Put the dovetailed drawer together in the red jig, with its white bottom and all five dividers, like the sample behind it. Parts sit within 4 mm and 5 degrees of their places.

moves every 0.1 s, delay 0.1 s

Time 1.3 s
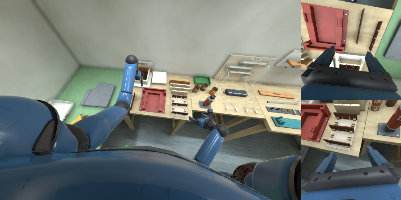C558 R588686328483573566597501523094e547650228 L469663391500600500402500519094e457629316

hold
B501500503
B505498512
B511497525
B517495537
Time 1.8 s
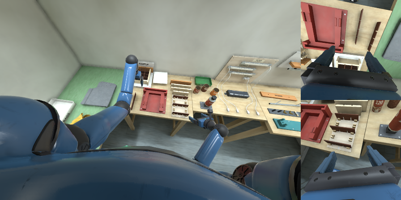C558 R589686328483573566597501523094e547650228 L469662391500600500402500519094e458629316

B522495547
B526494557
B528493564
B531492570
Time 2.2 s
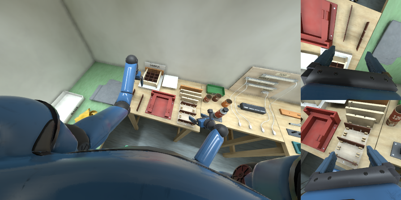C558 R588686328483573566597501523094e545650226 L469663391500600500402500519094e458629315

B533492574
B533493576
B533493575
B532493573
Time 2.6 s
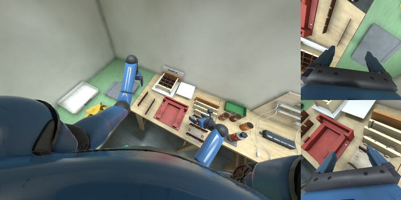C558 R588686328483573566597501523094e545650226 L468663391500600500402500519094e458629315

L499500500 B531493569
B527493563
B524494554
B519495545
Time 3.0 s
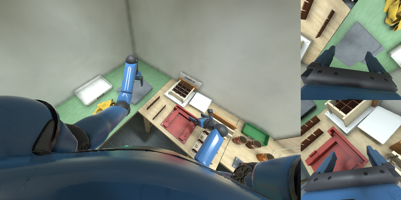C559 R588686328483573566597501523094e546650225 L469663390500600500402500519094e458629314

B515496534
B509497522
B504498510
hold
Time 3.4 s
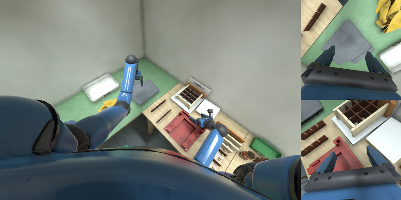C559 R588686328483573566597501523094e547650227 L469663390500600500402500519094e457629315

hold
hold
hold
hold
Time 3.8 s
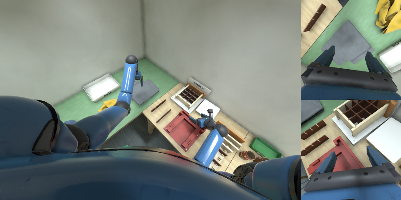C558 R588686328483573566597501523094e547650229 L469662391500600500402500519094e457629316

R506501499497499498497 L493498503502500500500
R514501495494498495489 L484494505504501500500
R526500490489497491500 L471489509508502500500
R538500485483496488477 L458484513511502501500
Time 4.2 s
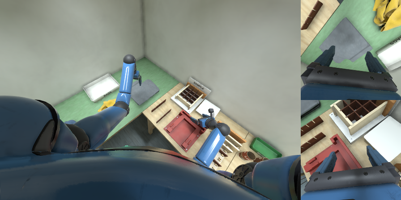C558 R593687326486578561597498525094e548651230 L464661392500600505402499520094e455630315

R549500481478493484500 L448480514514502502500
R558500478474492482482 L443479514515502502500
R562499477471491482500 L441480511515502504500
R563498476470490483488 L441479507514502506500
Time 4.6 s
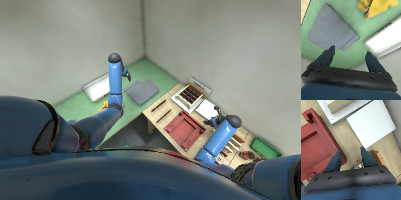C558 R615687318502595530591486538059e559651242 L441652398498597525403492522094e447632313

R563497476469490484500 L441478502514502507500
R563496476469491486490 L441478498514501508500
R560494476469491487500 L440478494513501510500
R555495478471491489494 L441478491512501511500
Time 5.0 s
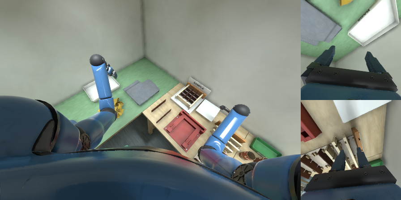C558 R643686307522597487581489557037e573647257 L414643399489588545405477521094e437635308

R544500483477493491500 L442478487512500512500
R531507488484495494500 L443478483511499514500
R517514494491497496500 L448479480510499514500
R507518498496499498500 L454481481508499512500
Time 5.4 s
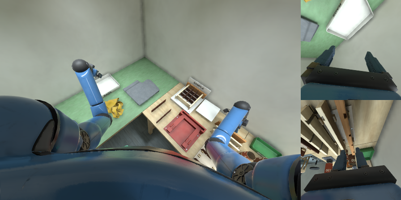C558 R659687301534586462575500566031e583641266 L389633392473575560412456516094e430638301

R501513499 L467486486506499509500
R500506500 L480492492504499506500
L491497496
hold
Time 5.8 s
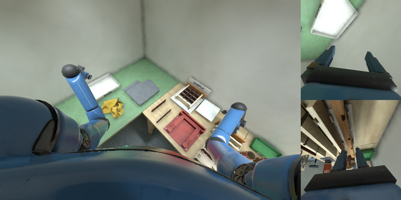C558 R660692301535585460575500566031e584641267 L377628387464567565417445511094e427640295

hold
hold
hold
L500499500
R499499499
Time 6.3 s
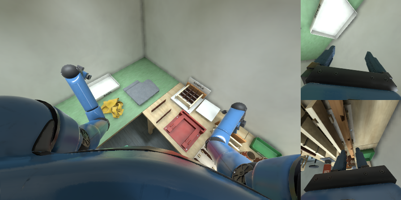C558 R660692301535585460575500566031e584641267 L376628387464567565417445511094e427640295

L500499500
hold
hold
R500504498
R500508497
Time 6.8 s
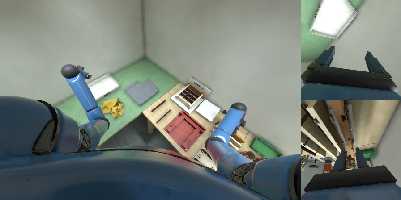C558 R660692301535585460575500566031e583641267 L376628387464567565417445511094e427640295

R500514497
R500518498
R500516499
R500510500500499500469
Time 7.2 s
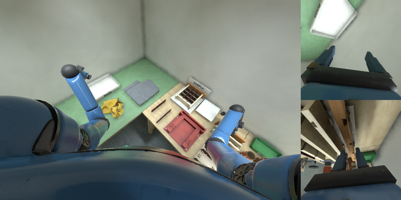C558 R660697299535585460575500566031e583641266 L376628387464567565417445511094e427640295

R500504500
R500501500
hold
hold
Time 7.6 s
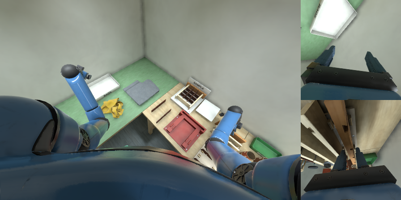C558 R660700299536585460574500567031e583641266 L376628387464567565417445511094e427640295

hold
hold
hold
R500499499
R500492499
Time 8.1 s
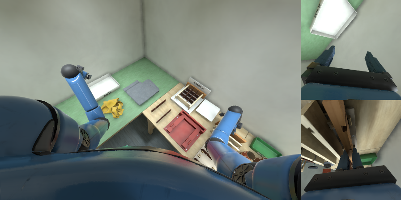C558 R660700299536585461574500567015e583641266 L376628387464567565417445511094e427640295

R499482500
R498467501501498501500
R496454502501495502500
R491453506502488506500
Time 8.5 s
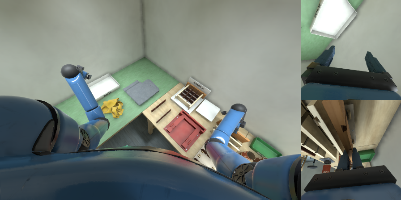C558 R660690300536586462573500569015e582642265 L376628387464567565417445511094e427640295

R485461510502480510500
R480477513502473513500
R476491515502468515500
R475498515501465514500
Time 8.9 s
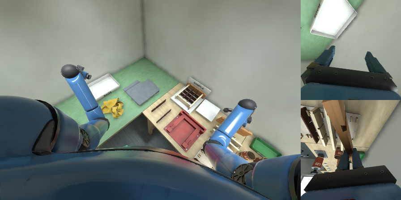C558 R653676305532592477545507589015e580643264 L376628387464567565417445511094e427640295

R474501515500465513500
R473501515501465511500
R472500514502464510500
R471500513503464509500
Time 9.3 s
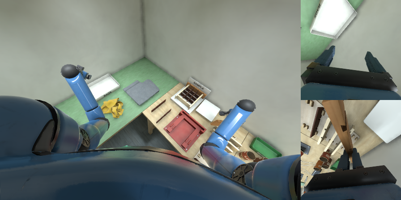C558 R641676311522597493491509599015e576645261 L376628387464567565417445511094e427640295

R471500513504464509500
R470500513505464508500
R470500512506464506500
R470500511507463504500
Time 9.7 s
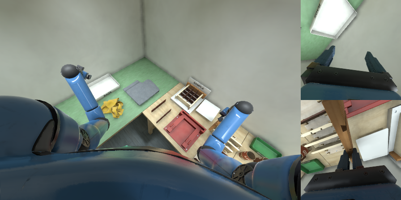C558 R628677317510599508439499580015e572647257 L376628387464567565417445511094e427640295

R469499511508463503500
R468499510509464503500
R468499509509465502500
R468499508510464501500
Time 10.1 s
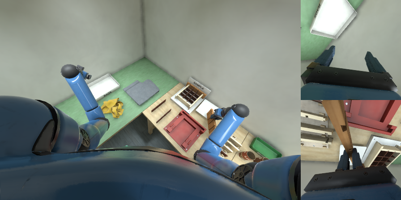C558 R614677322496597523407488534015e568649253 L376628387464567565417445511094e427640295

R468499506511464500500
R469499505512465498500
R469499505514466497500
R468498504515466498500
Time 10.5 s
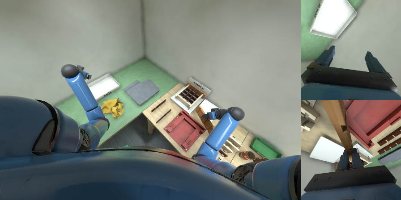C558 R600676325482592534403489479015e563650248 L376628387464567565417445511094e427640295

R469498503516468499500
R473504503513474501500
R480510502509481502500
R489515501506489501500
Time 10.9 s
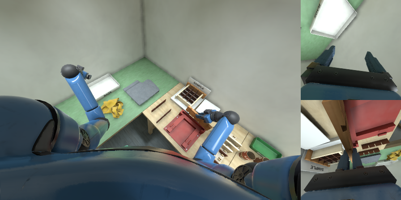C558 R587678326466584541421498439015e559651243 L376628387464567565417445511094e427640295

R497518499
R500513499500499500500
R500505499
hold
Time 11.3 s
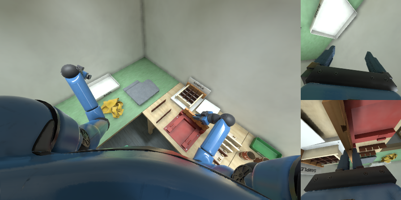C558 R585684326463583542426500433015e557651241 L376628387464567565417445511094e427640295

hold
hold
R500499501
R499499502
R498501502
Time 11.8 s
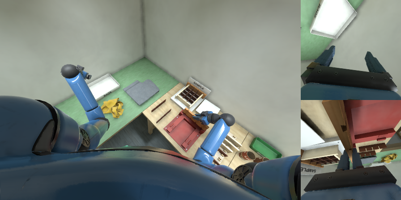C558 R585684327463583542426500433015e558651241 L376628387464567565417445511094e427640295

R499503501
R500504500
R500504499
R501503498
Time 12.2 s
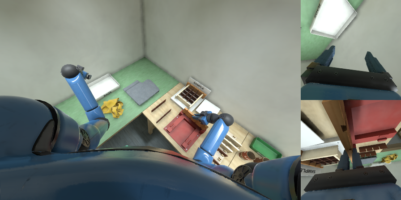C558 R585685327463583542426500433015e557651241 L376628387464567565417445511094e427640295

R502502498
R502502498
R500502499499500499500
R499503500498500498500
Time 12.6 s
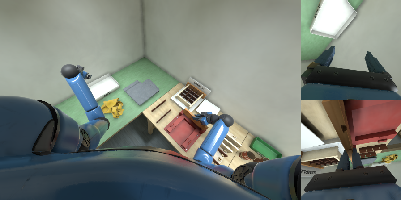C558 R585687327463583542425500433015e557651241 L376628387464567565417445511094e427640295

R500503500498500498500
R500504500
R500505500499500500500
R499505500
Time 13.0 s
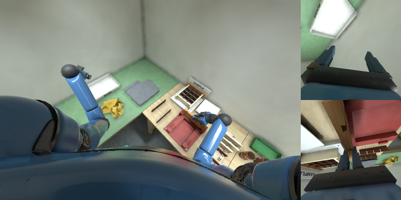C558 R585689327464584540425500433015e557651241 L376628387464567565417445511094e427640295

R500504500
R500505500
R500505500
R500504500
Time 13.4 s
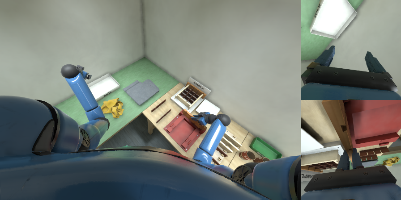C558 R585691327464585540425500433014e557651241 L376628387464567565417445511094e427640295

R500504500
R500505500
hold
hold
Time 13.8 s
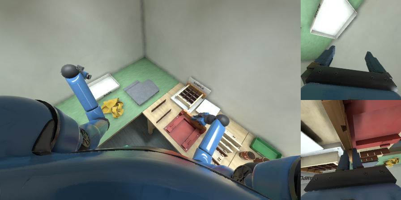C558 R585693327464585539425500433015e557651241 L376628387464567565417445511094e427640295

R500499499500500500514
hold
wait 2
R500500500
hold
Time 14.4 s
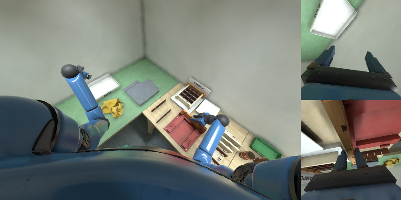C558 R585693327464585539425500433029e557651241 L376628387464567565417445511094e427640295

hold
R500494500
R500485500
R503477498499500499500
R508471495497500497500
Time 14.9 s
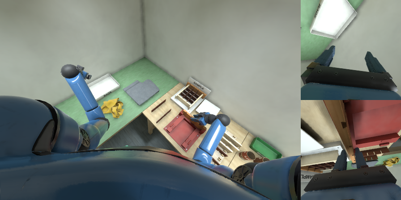C558 R585690327464585539425500433029e557651241 L376628387464567565417445511094e427640295

R520477488493500493500
R536492479487500489500
R549503472482500485500
R558507466479500482500
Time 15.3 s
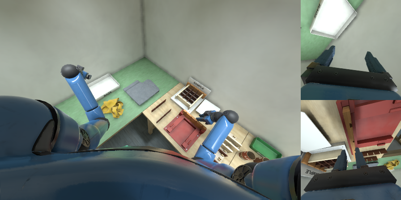C558 R594682322474592530425500433029e561650245 L376628387464567565417445511094e427640295

R562507463478500480500
R563506462477500480500
R563504463477500480500
R563504463477499479500
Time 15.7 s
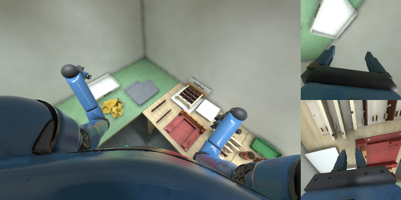C558 R620684306501600499425500434029e567649251 L376628387464567565417445511094e427640295

R563503463477499479500
R563502463477500479500
R555504468480500482500
R543509474484499486500
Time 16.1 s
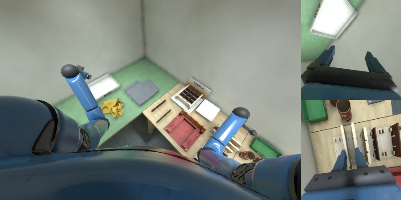C558 R647686290530589466425500434029e573647256 L376628387464567565417445511094e427640295

R528514483489499490500
R513520492
R504517497498499498500
R501510499
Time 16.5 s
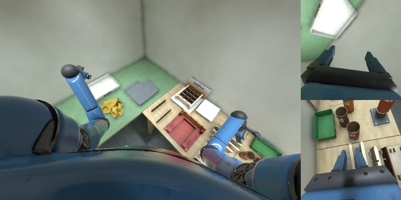C558 R660692283542577452425499434029e576646257 L376628387464567565417445511094e427640295

hold
hold
R500501500
R500504500
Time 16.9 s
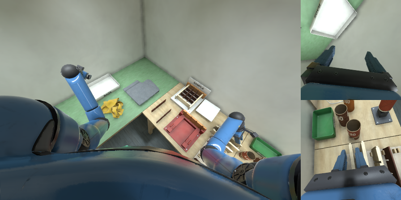C558 R661694283543577452426499433029e576646257 L376628387464567565417445511094e427640295

R500507500500500499500
R500513501
R499517500
R500515500
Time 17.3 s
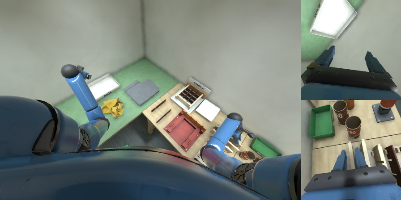C558 R661699283543576452426500433029e576646257 L376628387464567565417445511094e427640295

R500510500501500500472
R500504500
hold
hold
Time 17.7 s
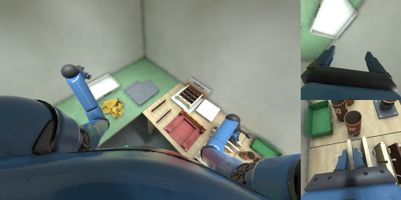C558 R660702283543577452426500433013e576646257 L376628387464567565417445511094e427640295

R500500500
hold
R500499500
R500493500
R500483500
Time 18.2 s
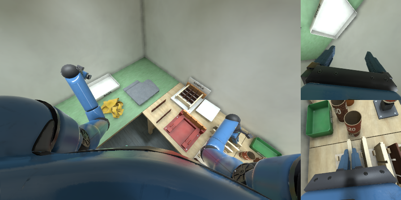C558 R660702283543577452426500433011e577646257 L376628387464567565417445511094e427640295

R498468501500499500500
R494455503500497500500
R483452508499492500500
R472456514499487500500
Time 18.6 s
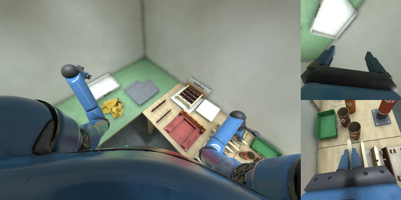C558 R658687284545577455428501430011e575647256 L376628387464567565417445511094e427640295

R461467520500481500500
R452480525500477500500
R448488527499475500500
R447492527499474500500
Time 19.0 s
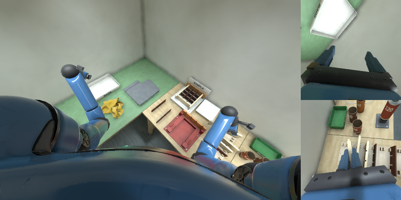C558 R640674294557576470453501412011e564650250 L376628387464567565417445511094e427640295

R447493528500474500500
R446493529500474501500
R446493529500473501500
R445493529500473500500
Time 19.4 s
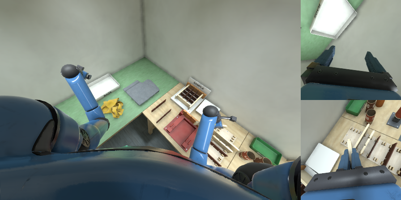C558 R617670306564576493490500401011e555651239 L376628387464567565417445511094e427640295

R444493529500474500500
R444493529500474501500
R444493529500473501500
R444494529500473501500
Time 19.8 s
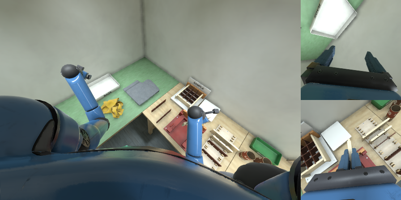C558 R593667318562576519529500404011e554651233 L376628387464567565417445511094e427640295

R446496527500475501500
R450501525500477500500
R462514519500482500500
R475527513500488501500
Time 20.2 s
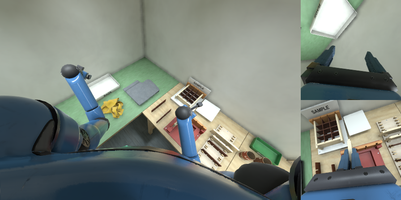C558 R571666329552576539561499420011e555651233 L376628387464567565417445511094e427640295

R487529506500494501500
R495523502
R499514500
R500506500
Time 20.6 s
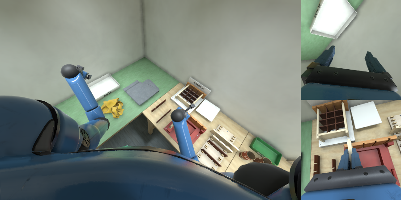C558 R566677332548576543566500425011e555651231 L376628387464567565417445511094e427640295

hold
hold
hold
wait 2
R499501499500500501500
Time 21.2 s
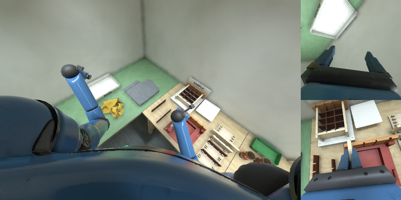C558 R566678332548576543566500425011e555651231 L376628387464567565417445511094e427640295

R499503499
R500505500
R500505500
R500505500
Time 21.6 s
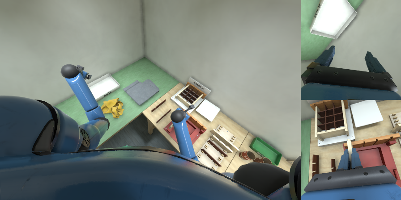C558 R566680332548577543566500425011e555651230 L376628387464567565417445511094e427640295

R500506500
R500506500
R500505500
R500504500
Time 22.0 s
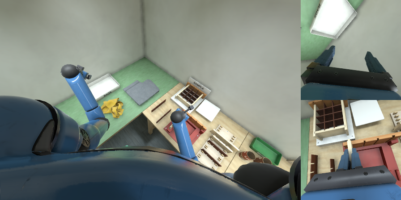C558 R566682332548577543566500425011e556651230 L376628387464567565417445511094e427640295

R500505500
R500505500
R500505500
R500505499
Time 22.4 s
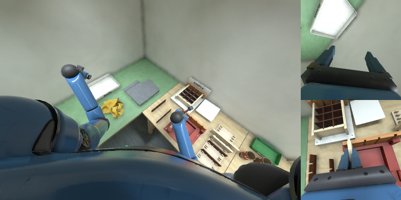C558 R566684332548577543566500425011e556651230 L376628387464567565417445511094e427640295

R500505499
R500505500
R500505500
R500504500
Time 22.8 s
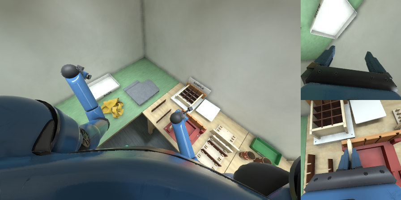C558 R566687332548577543566500425011e556651229 L376628387464567565417445511094e427640295

R500504499
R500505499
R500505500
R500505500
